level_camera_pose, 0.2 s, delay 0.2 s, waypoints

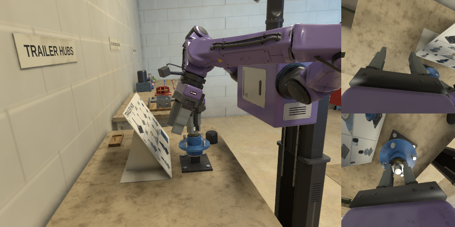R 72 308 866, -1 100 0, 76 0 65, 29. L -2 208 623, -42 90 -9, -20 0 98, 63. Base. Camera 461, -2 26 96, 100 7 0
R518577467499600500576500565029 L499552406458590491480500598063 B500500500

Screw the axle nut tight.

R518577467500600501599500515018
